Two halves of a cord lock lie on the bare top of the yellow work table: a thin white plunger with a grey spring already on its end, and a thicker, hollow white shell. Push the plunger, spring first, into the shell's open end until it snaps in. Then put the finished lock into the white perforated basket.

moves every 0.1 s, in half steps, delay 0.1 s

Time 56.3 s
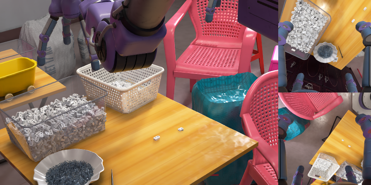C527 R571606576500600500411500454195t500390679i609500679m500609679r391500679 L454617534500600500589500546195t500610679i610500679m500390679r390500679

hold
Li503500499r497500499
Li513500495r487500495
Li523500489r477500489
Li529500483r471500483
Li523500484r477500484
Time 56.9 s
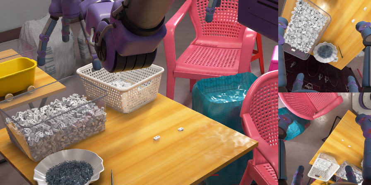C527 R571607576500600500411500454195t500390679i609500679m500609679r391500679 L454617534500600500589500546195t500610679i631500669m500390679r369500669

Li515500489r485500489
Li508500494r492500494
hold
Lt500499500m500501500
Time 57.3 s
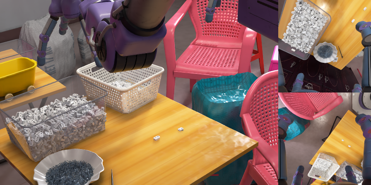C527 R571607576500600500411500454195t500390679i609500679m500609679r391500679 L454617534500600500589500546195t500610679i646500658m500390679r354500658

L505506498t500488500m500512500
L515514497500502500500m500512500
L535530494502504501500t500489500m500511500
L553548491501508503500t500494500m500511500
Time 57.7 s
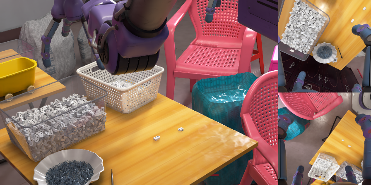C527 R571607576500600500411500454195t500390679i609500679m500609679r391500679 L458620533500600500589500545176t500598679i645500659m500402679r355500659

L568560489501510503500t500495500m500511500
L575564489499512502500t500495500m500511500
L576568487497512501500t500494500m500511500
L573570488497514501500t500493500m500504500
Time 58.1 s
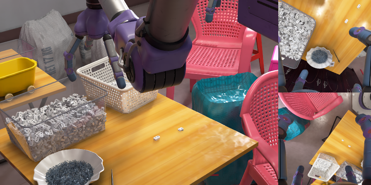C527 R572607576500600500411500454195t500390679i609500679m500609679r391500679 L474634531499600500593501537156t500591679i645500659m500415679r355500659

L570574489497514501500t500492500m500504500
L565578490498512499500t500492500m500503500
L555586491499508497500t500501500i501500499m500506500r499500499
L545592493499506497500t500493500i498500502m500519499r502500502
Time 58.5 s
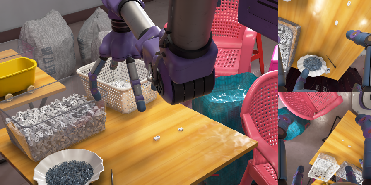C527 R571607576500600500411500454195t500390679i609500679m500609679r391500679 L487651529499600498596501529143t500583679i645500659m500420679r355500659

L530596499501502498500t500498500i501500499m500501500r499500499
L516600504501498498500t500496500i502500498m500496500r498500498
L499598511503494499500
L487590516504492500500i503500497r497500497
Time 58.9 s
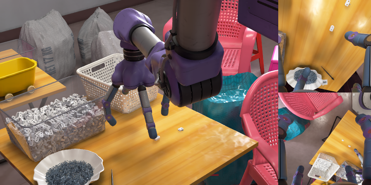C527 R571607576500600500411500454195t500390679i609500679m500609679r391500679 L491672529500600497596501529139t500580679i644500660m500422679r356500660

L482570515507492499500
L483544514
L488522509504498500500
L495508504
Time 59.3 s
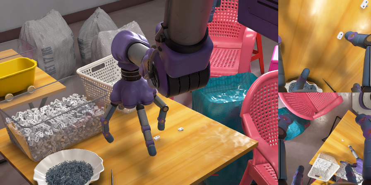C527 R571607576500600500411500454195t500390679i609500679m500609679r391500679 L489683532501600499594500533140t500580679i644500660m500420679r357500660

hold
hold
hold
L496504498
L495508497
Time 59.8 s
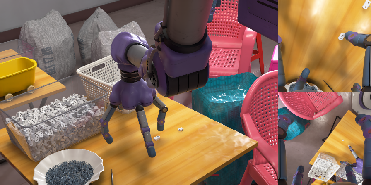C527 R571607576500600500411500454195t500390679i609500679m500609679r391500679 L489683532500600500594500533140t500580679i644500660m500420679r357500660

L496510498
L497510501
L498510499
L499508502
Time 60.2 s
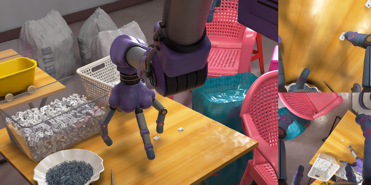C527 R572607576500600500411500454195t500390679i609500679m500609679r391500679 L488686532500600500594500533140t500580679i644500660m500420679r357500660

L500508500
L500508500
L500510500
L500508500
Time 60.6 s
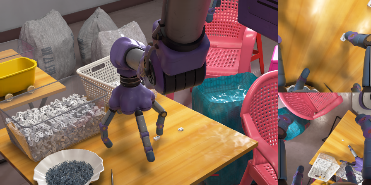C527 R571607576500600500411500454195t500390679i609500679m500609679r391500679 L488687532500600500594500533140t500580679i644500660m500420679r357500660

L501508498
L500506500
L500506500t500500499
L498506499499500502500
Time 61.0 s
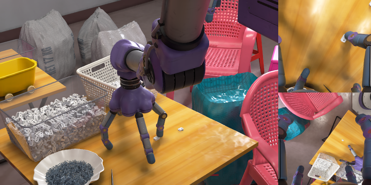C527 R571607576500600500411500454195t500390679i609500679m500609679r391500679 L488689532501600500594499533140t500579679i644500660m500420679r357500660

L500500500500500500500
L500498500
L498500499499500502500
L500500500
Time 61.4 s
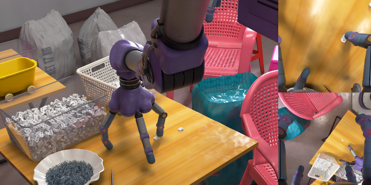C527 R571607576500600500411500454195t500390679i609500679m500609679r391500679 L488689532501600500594499533140t500580678i643500660m500420679r357500660

hold
Lt500500501
hold
L499504497501500503500
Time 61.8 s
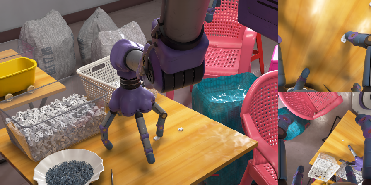C527 R571607576500600500411500454195t500390679i609500679m500609679r391500679 L488689532501600500594499533140t500580679i644500660m500420679r357500660

L499506497
L499506497499502502500
L498506499499508502500
L497506501498514504500
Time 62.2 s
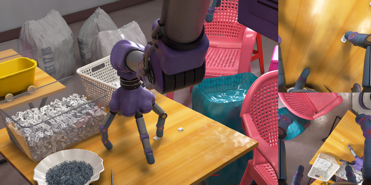C527 R572607576500600500411500454195t500390679i609500679m500609679r391500679 L488689532500600501595499531140t500580679i644500660m500420679r357500660

L495506502498520504500
L494506503499526502500
L494506503499528502500
L494504506498528504500
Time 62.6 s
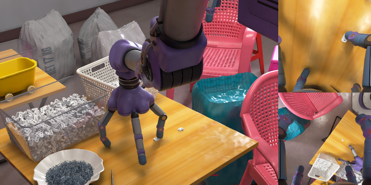C527 R572606576500600500411500454195t500390679i609500679m500609679r391500679 L487689533501600501599499514140t500580679i644500660m500420679r357500660

L494504506498528504500t500499500
L495506504498526504500
L494506503498522504500
L495506502499516502500
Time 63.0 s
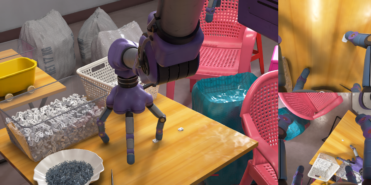C527 R572607576500600500411500454195t500390679i609500679m500609679r391500679 L486689535500600500600500496141t500581679i644500660m500420679r357500660

L496504500499510502500
L498498499500506504500
L501492498t500498500
L501486498
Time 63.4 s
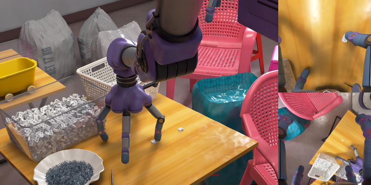C527 R571607576500600500411500454195t500390679i609500679m500609679r391500679 L485688535500600500600501491140t500580679i644500660m500420679r357500660

L502482501t500499500
L509488505500496500500t500501500
L520496509500488500500t500501500
L533500514500480500500
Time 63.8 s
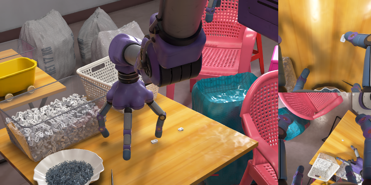C527 R572607576500600500411500454195t500390679i609500679m500609679r391500679 L487686536499600500600501495139t500579679i644500660m500420679r357500660

L548500520499474502500
L558500523499468502500
L562502525500466500500
L558506523502468501500
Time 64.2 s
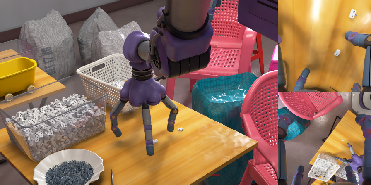C527 R572607576500600500411500454195t500390679i609500679m500609679r391500679 L499686540499600499598501517140t500580679i644500660m500420679r357500660

L552506522501472503500
L538506514499480502500
L522502510500488500500
L510502503
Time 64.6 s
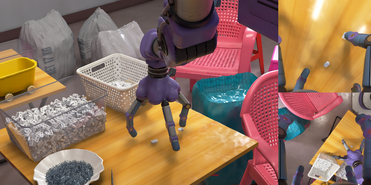C527 R571607576500600500411500454195t500390679i609500679m500609679r391500679 L507687544497600499594503533140t500580679i644500660m500420679r357500660

hold
hold
hold
L498504495500498500500
L497508489
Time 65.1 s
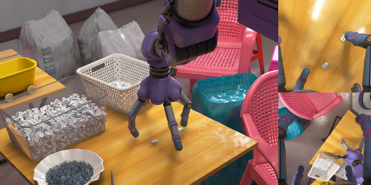C527 R572607576500600500411500454195t500390679i609500679m500609679r391500679 L508687543498600499594503534140t500580679i644500660m500420679r357500660

L499510490500498500500
L499508497
L500508500
L498508499
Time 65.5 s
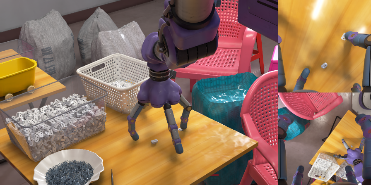C527 R572607576500600500411500454195t500390679i609500679m500609679r391500679 L507689542498600499594502535140t500580679i644500660m500420679r357500660

L494508499500502500500
L488506498500508500500
L479504497499514502500
L471504495498520504500
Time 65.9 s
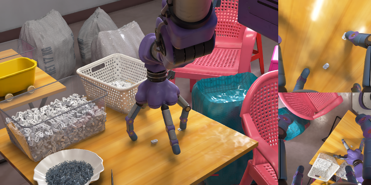C527 R572607576500600500411500454195t500390679i609500679m500609679r391500679 L506689543499600500595501531141t500581679i644500660m500420679r357500660

L463504496498524504500
L459504496499526502500t500498501
L456504496499528502500t500497501
L457504495500528504500
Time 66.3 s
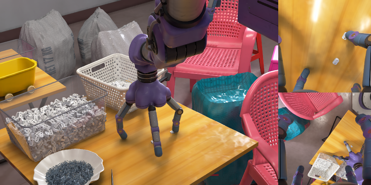C527 R571606576500600500411500454195t500390679i609500679m500609679r391500679 L497689542499600500599501511142t500582679i644500660m500420679r357500660

L459504496500526504500
L463506496498522504500t500497500
L472506496498518504500
L482504495501512503500t500496500
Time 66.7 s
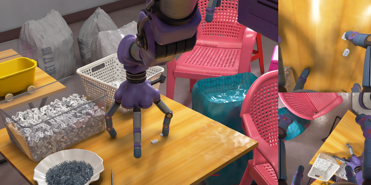C527 R572607576500600500411500454195t500390679i609500679m500609679r391500679 L490689542499600500600501494140t500580679i644500660m500420679r357500660

L490500497
L496494498
L500486500498500504500
L501482498t500501500
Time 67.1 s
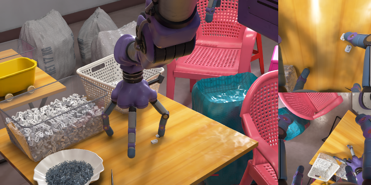C527 R571607576500600500411500454195t500390679i609500679m500609679r391500679 L489688541498600500600502492137t500577679i643500660m500420679r357500660

L502486501t500502500
L501496498
Lt500502500
hold
Lt500495500i502500498m500506500r497500498
Lt500488500m500512500
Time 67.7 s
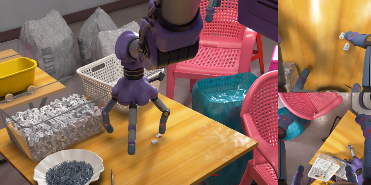C527 R572607576500600500411500454195t500390679i609500679m500609679r391500679 L489686542498600500600502492140t500580679i643500660m500420679r357500660

L502500501500498500500
L506500501500496500500t500489500i503500497m500512500
L512498500500494500500t500489500m500512500
L514498499501492498500t500489500m500512500
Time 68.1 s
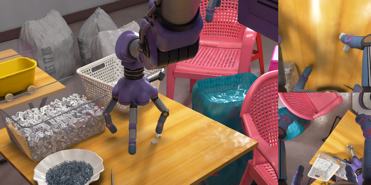C527 R571607576500600500411500454195t500390679i609500679m500609679r391500679 L490686542498600500600502494113t500566679i642500661m500434679r354500658

L516500500501490498500t500488500m500512500
L519500499501488498500t500487500m500512500
L523500499500488500500t500487497m500513499
L526500498500486500500t500487491m500513494
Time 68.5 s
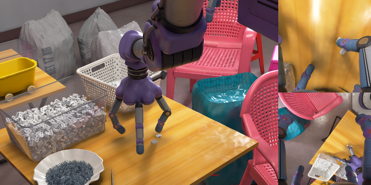C527 R571607576500600500411500454195t500390679i609500679m500609679r391500679 L494686541499600501600501502083t500550679i642500661m500448679r354500657

L525498500501486498500t500488488m500512490
L523498499499486497500t500488487m500513485
L525500500499484497500t500488492m500511489
L525500500501484498500m500511494
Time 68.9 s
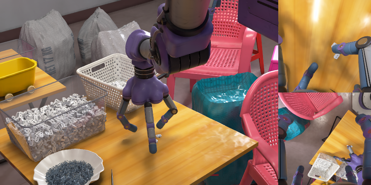C527 R571607576500600500411500454195t500390679i609500679m500609679r391500679 L499685541500600500599500513050t500534665i642500661m500465667r354500657

L524498497501486498500m500510498
L521498500500488500500t500498499m500506499
L518500501500490500500t500498499m500504499
L513500501501492498500t500501501m500501500
